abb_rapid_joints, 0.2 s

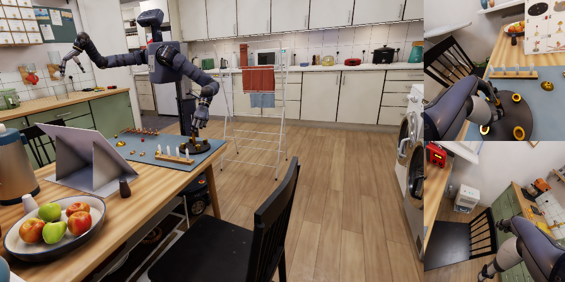R joints 85 19 -57 90 49 -103 55, 607 -59 1187, 0 0 -100, 100 0 0, 96, tips 15 -12 123, 21 106 124, 4 106 125, -13 107 122, -28 104 102. L joints -48 18 68 107 64 -55 13, 159 633 867, 32 -19 -93, -51 -86 1, 22, tips 15 -28 125, 24 -66 126, 7 -65 125, -10 -40 66, -21 -40 59. Torso joints 740. Base. Camera 719 1753 1270, -48 -80 -35, -84 53 -7
T_ROB_R: MoveAbsJ [84.9,18.6,-56.9,90.2,49.3,-103.3,54.8], vmax, fine, tool0;
T_ROB_R: g_MoveTo 96.0;
T_ROB_R: Set_thumb [14.9,-12.1,123.1];
T_ROB_R: Set_index [21.1,105.6,124.2];
T_ROB_R: Set_middle [4.0,106.3,125.3];
T_ROB_R: Set_ring [-12.5,106.7,121.6];
T_ROB_R: Set_little [-28.2,104.4,102.2];
T_ROB_L: MoveAbsJ [-48.4,17.6,67.7,106.5,64.1,-55.2,13.1], vmax, fine, tool0;
T_ROB_L: g_MoveTo 22.4;
T_ROB_L: Set_thumb [14.8,-28.0,124.7];
T_ROB_L: Set_index [24.3,-65.5,125.8];
T_ROB_L: Set_middle [6.6,-65.3,125.4];
T_ROB_L: Set_ring [-10.0,-40.2,66.4];
T_ROB_L: Set_little [-21.2,-39.6,59.1];
Set_torso [739.9];
Set_base [0.0,0.0,0.0];

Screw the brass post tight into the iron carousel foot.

T_ROB_R: MoveAbsJ [84.8,18.6,-57.0,90.2,49.3,-103.2,54.8], vmax, fine, tool0;
T_ROB_L: MoveAbsJ [-41.3,11.1,66.6,115.7,37.5,-60.2,41.3], vmax, fine, tool0;
T_ROB_L: g_MoveTo 22.7;
T_ROB_L: Set_middle [6.6,-65.4,125.7];
T_ROB_L: Set_ring [-10.1,-39.7,66.0];
T_ROB_L: Set_little [-21.3,-38.9,59.8];
Set_base [-0.1,0.0,0.0];
